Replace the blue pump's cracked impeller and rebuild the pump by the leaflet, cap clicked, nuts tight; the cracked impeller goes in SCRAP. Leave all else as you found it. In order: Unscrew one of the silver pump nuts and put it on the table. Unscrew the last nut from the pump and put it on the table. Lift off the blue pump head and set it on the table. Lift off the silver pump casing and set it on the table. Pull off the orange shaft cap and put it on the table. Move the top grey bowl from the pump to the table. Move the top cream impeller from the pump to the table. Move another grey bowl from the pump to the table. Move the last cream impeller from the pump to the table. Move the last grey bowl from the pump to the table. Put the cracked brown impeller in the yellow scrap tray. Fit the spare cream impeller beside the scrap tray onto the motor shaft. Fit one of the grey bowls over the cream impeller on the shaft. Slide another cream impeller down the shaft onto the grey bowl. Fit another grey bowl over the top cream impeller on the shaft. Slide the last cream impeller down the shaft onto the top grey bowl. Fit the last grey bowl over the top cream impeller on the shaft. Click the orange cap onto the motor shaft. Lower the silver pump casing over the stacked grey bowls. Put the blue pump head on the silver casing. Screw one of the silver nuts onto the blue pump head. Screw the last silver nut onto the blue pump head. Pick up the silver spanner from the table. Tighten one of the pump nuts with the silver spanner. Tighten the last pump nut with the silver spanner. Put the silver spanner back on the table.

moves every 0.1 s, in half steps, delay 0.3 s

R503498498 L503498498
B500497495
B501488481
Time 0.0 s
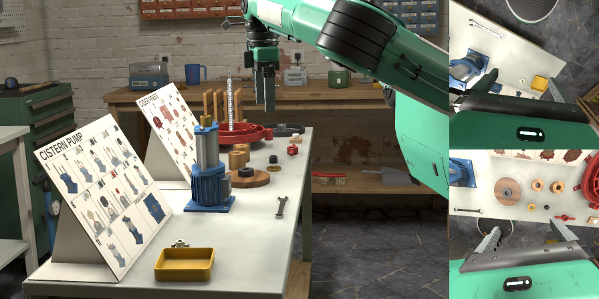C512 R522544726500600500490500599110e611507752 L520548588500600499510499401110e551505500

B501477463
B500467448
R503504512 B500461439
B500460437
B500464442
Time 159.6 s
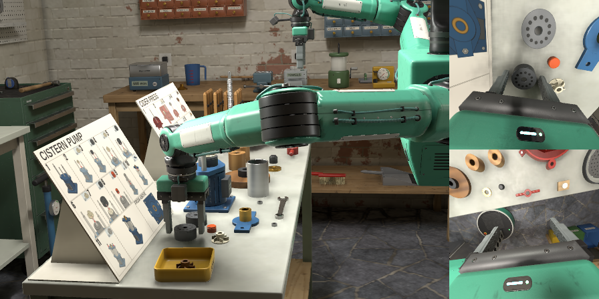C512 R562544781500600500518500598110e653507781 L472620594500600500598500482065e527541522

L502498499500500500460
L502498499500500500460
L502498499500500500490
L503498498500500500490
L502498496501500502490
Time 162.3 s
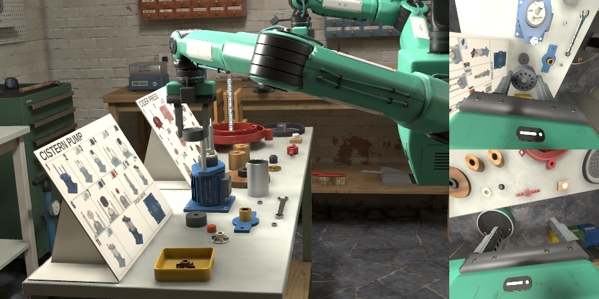C512 R562544781500600500518500598110e653507781 L479564624499600500598501482051e525514544

L526496595502498499500e493498587
L519524568e492510562
L511550536
L505554511
L503540501
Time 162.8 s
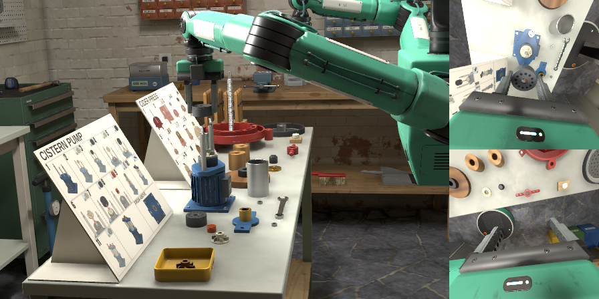C512 R562544781500600500518500598110e653507781 L484559648500600499599500483051e523511564

L503518498
L503504498
hold
hold
hold
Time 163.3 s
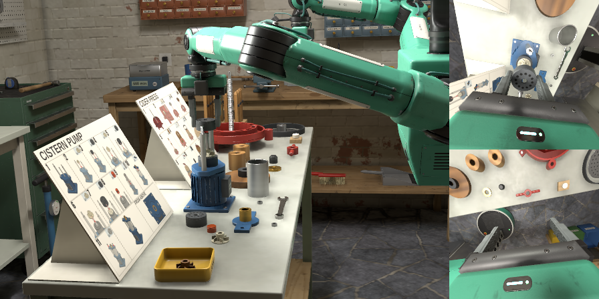C512 R562544781500600500518500598110e654507781 L485569651500600500599500483051e521515565

hold
L501498494
hold
hold
hold
L501514497
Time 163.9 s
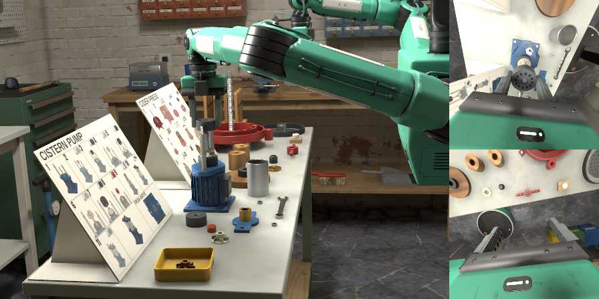C512 R562544781500600500518500598110e653507781 L485569651500600500599500483051e521515564

L501528497
L502532496498500501500
L502526496
L503522498
L502516499
L501514497
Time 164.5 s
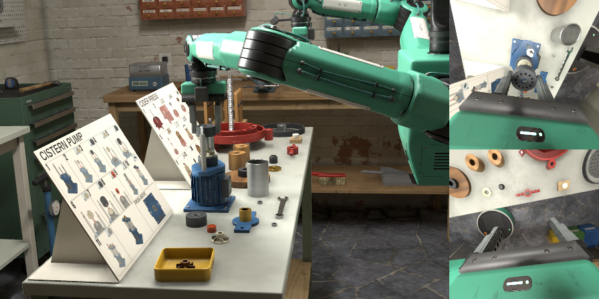C512 R562544781500600500518500598110e653507781 L485574651500600499599500483051e520517564

L501520497
L501532497
L501540497
L501534497
L501522497
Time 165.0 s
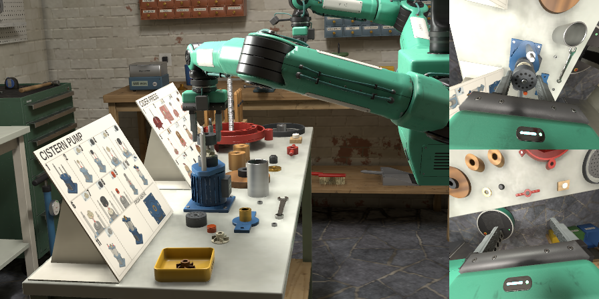C512 R562544781500600500518500598110e653507781 L485580651499600499599500483051e519520564

L501510497
hold
hold
L501500497500500500515
hold
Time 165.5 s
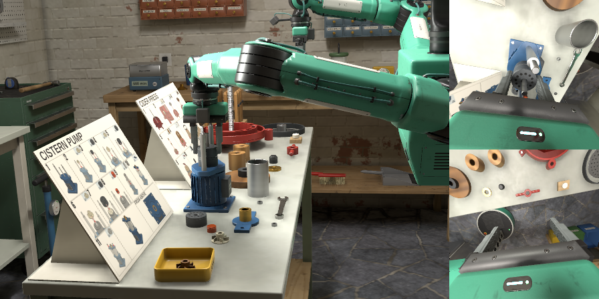C512 R562544781500600500518500598110e653507781 L485587651500600499599500483051e518523564

hold
hold
L503494498
L502478496
L502458496
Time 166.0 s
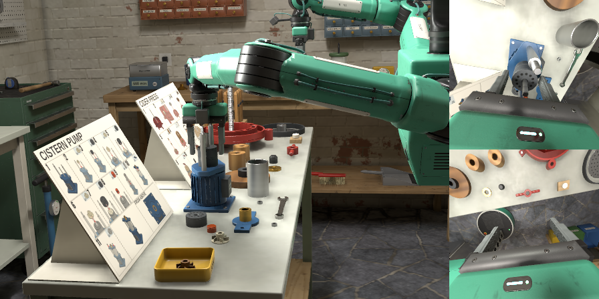C512 R562544781500600500518500598110e653507781 L485587651500600499599500483066e518523564

L501434497
L502414496500500500482e513460506
L504402481e517452494
L506408461500500500480
L509438428
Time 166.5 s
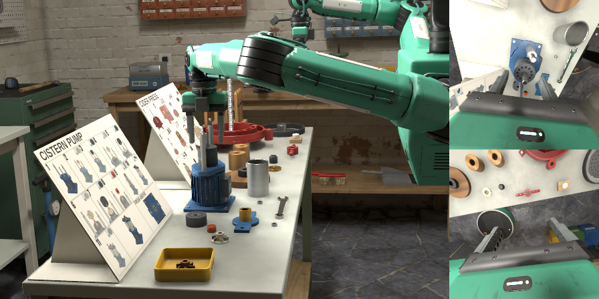C512 R562544781500600500518500598110e654507781 L485574651500600499599500483052e520517564

L509472402
L510508392500502500500
L511532397
L510558411e512528417
L508574419e511534427
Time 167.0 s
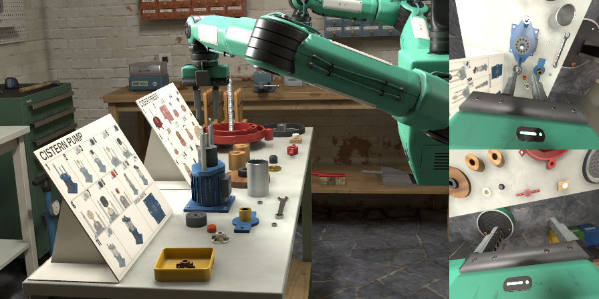C512 R562544781500600500518500598110e653507781 L487562632499600499599501483032e525512547

L508584426e511540434
L508584426e512544436
L508584426e514544439
L508584426e516542443
L508584426
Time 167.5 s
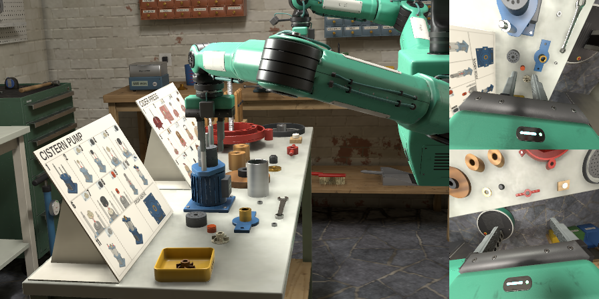C512 R562544781500600500518500598110e653507781 L489581611500600499598500482032e529521526

L508582429
L508576434
L507568439
L506552454
L504534469
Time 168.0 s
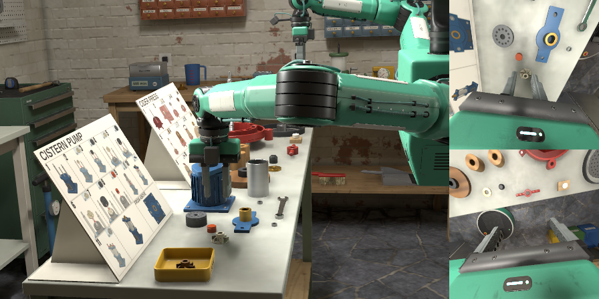C512 R562544781500600500518500598110e653507781 L492603593500600499598500482032e534532512

L502514485
hold
L502498499
hold
hold
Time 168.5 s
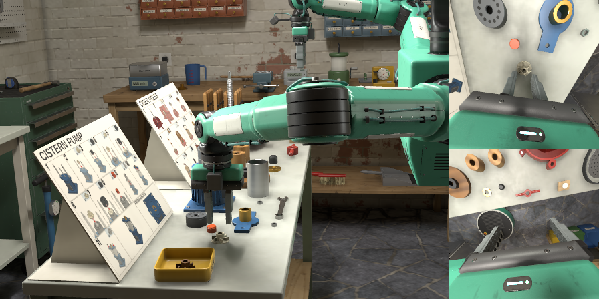C512 R562544781500600500518500598110e653507781 L492611586500600499598500482032e537537506

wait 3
L503500501
hold
L502498499
hold
L502504499
L502516499e496500505
L502526499
L501528497
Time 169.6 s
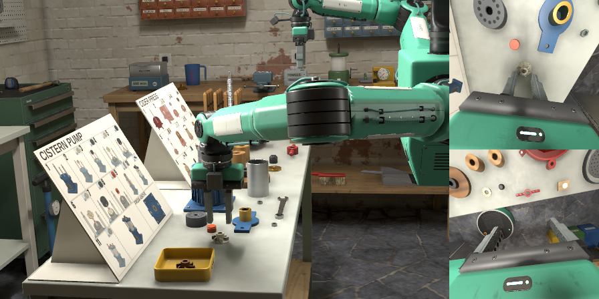C512 R562544781500600500518500598110e653507781 L492612586500600499598500482032e537537507

L502528499
L502520499501500502500
L502512499
hold
hold
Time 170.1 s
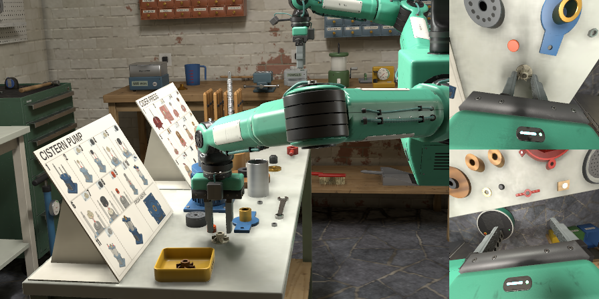C512 R562544781500600500518500598110e653507781 L492618586500600499598500482032e536539507

L502498499500500500468
hold
hold
hold
hold
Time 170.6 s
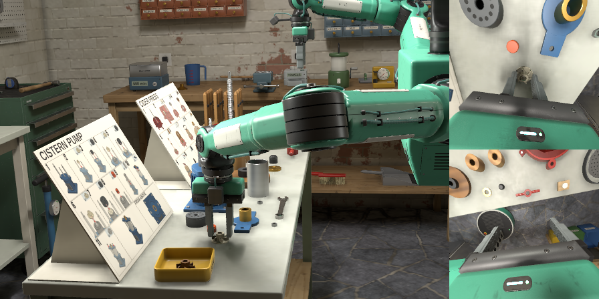C512 R562544781500600500518500598110e653507781 L493620586500600500598500482020e536539507

hold
L502482499
L501462502
L500438514
L500424531
L497416549e481460538
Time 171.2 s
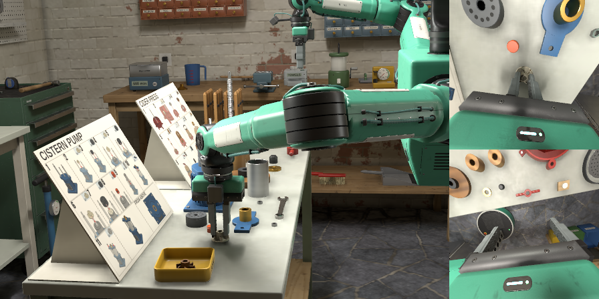C512 R562544781500600500518500598110e653507781 L492616587499600500598501482018e537538507

L497416559e478456547
L495414564e476460553
L496412566e477460557
L495412564e481456559
L495414564
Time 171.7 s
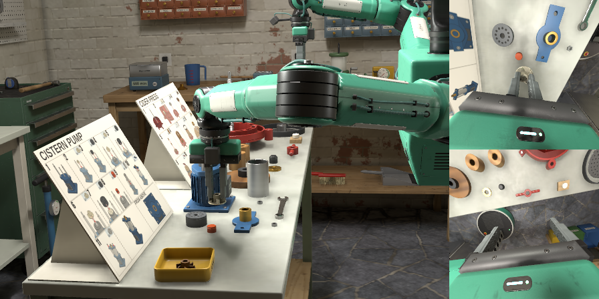C512 R562544781500600500518500598110e653507781 L491595599499600499598500482018e532528516

L497414563
L497416563
L495416564
L496418569
L495432579
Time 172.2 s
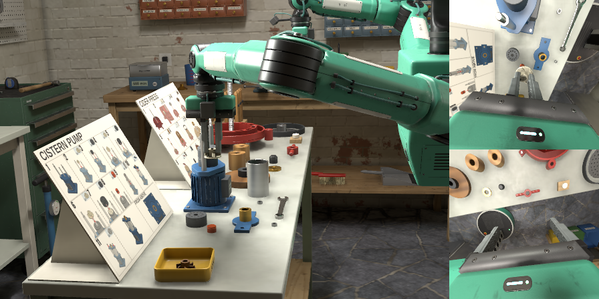C512 R562544781500600500518500598110e653507781 L489573617499600499598500482018e528517532

L494450589e488472595
L493470599e488482602
L492490597e490494601
L494518577
L496540547
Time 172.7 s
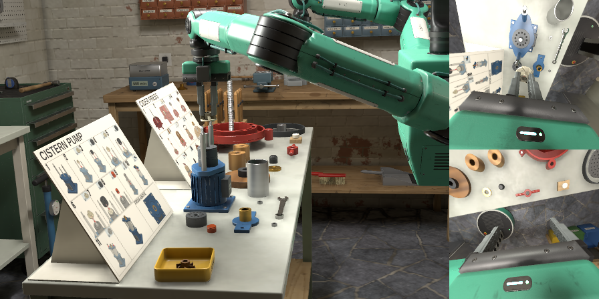C512 R562544781500600500518500598110e653507781 L486557639499600499598500483018e524509554

L498546520
L500536504
L503518498502500499500
L503504498
hold
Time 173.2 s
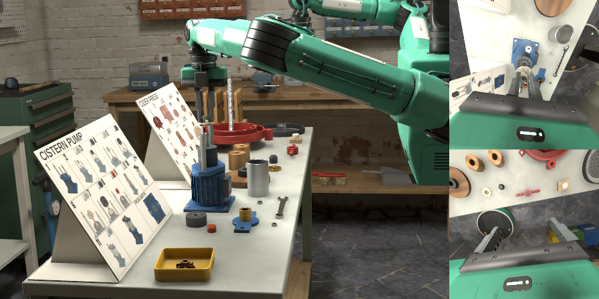C512 R562544781500600500518500598110e653507781 L485565651499600499598501483018e522513565

hold
L501510497498500501500
L500520496
L501520497498500501500
L501516497
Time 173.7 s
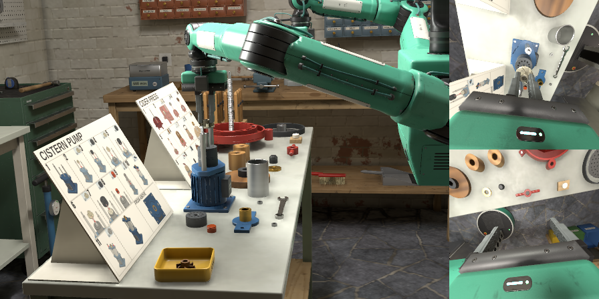C512 R562544781500600500518500598110e654507781 L485567651499600499598500483018e521514565

L502514496
L502516496
L501528497
L501536497
L501534497
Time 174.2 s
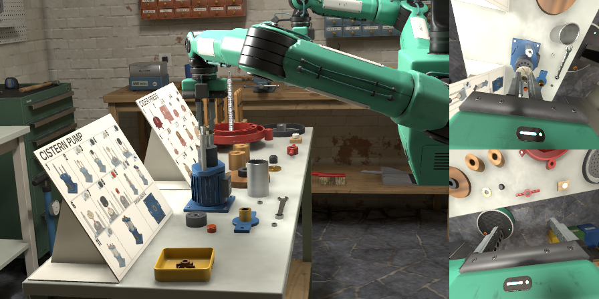C512 R562544781500600500518500598110e653507781 L485572651499600498598501482018e521516565

L501522497
L501510497
hold
hold
L501500497500500500514
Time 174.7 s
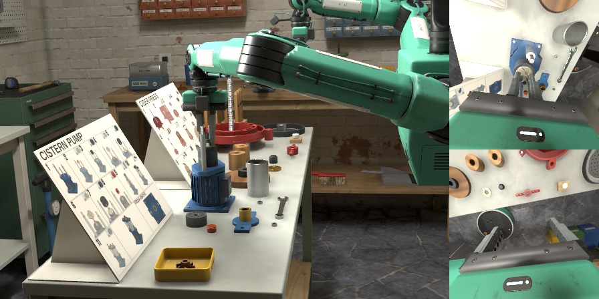C512 R562544781500600500518500598110e653507781 L485579651499600498598501482018e519519565

hold
hold
hold
L503494498
L503478498
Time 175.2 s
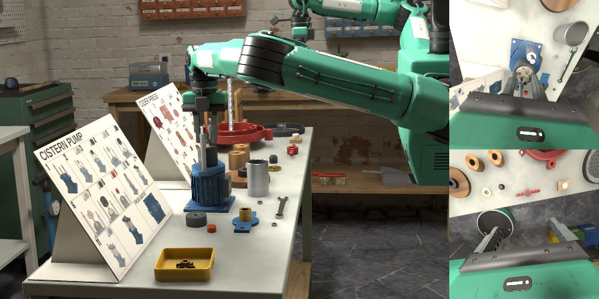C512 R562544781500600500518500598110e653507781 L485579651499600498598501483032e519520565

L502458496500500500507
L500434488500496500500
L497426473500490500521e514464489
L491458444500478500500e511478460
L483502416503466501507e505498433
L479544407503464501500
